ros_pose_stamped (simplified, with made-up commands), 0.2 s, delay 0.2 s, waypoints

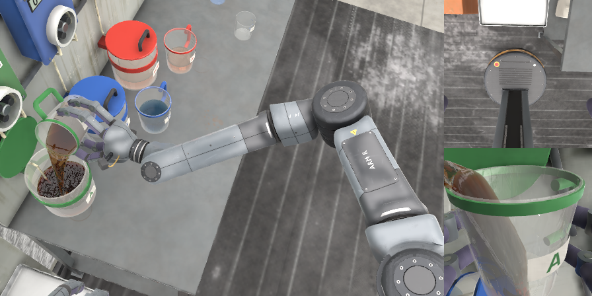R 806 -458 260, 100 -5 -5, 3 -33 94, 93, tips 22 -57 176, 22 56 176, -22 52 176, -22 -55 176. L 535 -12 460, 0 0 -100, 0 -100 0, 151, tips 22 88 176, 22 -88 176, -22 -88 176, -22 88 176. Camera 368 -57 1173, 6 -46 -88, -95 -31 10
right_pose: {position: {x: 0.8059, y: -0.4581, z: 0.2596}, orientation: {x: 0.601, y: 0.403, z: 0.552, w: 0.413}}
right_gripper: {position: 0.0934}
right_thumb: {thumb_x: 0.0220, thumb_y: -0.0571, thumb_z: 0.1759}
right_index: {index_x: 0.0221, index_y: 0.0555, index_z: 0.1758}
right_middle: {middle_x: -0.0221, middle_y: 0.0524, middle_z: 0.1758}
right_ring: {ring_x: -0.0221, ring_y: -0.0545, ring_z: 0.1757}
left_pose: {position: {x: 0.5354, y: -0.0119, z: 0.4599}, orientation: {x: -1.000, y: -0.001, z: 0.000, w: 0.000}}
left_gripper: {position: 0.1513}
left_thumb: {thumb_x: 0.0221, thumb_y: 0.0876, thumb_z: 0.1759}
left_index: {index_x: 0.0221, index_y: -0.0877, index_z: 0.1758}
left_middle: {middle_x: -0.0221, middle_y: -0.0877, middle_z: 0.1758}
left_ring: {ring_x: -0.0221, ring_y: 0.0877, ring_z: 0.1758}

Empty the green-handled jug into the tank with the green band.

right_pose: {position: {x: 0.8051, y: -0.4528, z: 0.2625}, orientation: {x: 0.572, y: 0.434, z: 0.529, w: 0.452}}
right_gripper: {position: 0.0797}
right_thumb: {thumb_x: 0.0220, thumb_y: -0.0261, thumb_z: 0.1719}
right_index: {index_x: 0.0221, index_y: 0.0116, index_z: 0.1678}
right_middle: {middle_x: -0.0221, middle_y: 0.0096, middle_z: 0.1668}
right_ring: {ring_x: -0.0221, ring_y: -0.0105, ring_z: 0.1667}
left_pose: {position: {x: 0.5348, y: -0.0113, z: 0.4603}, orientation: {x: -1.000, y: -0.001, z: 0.000, w: 0.000}}
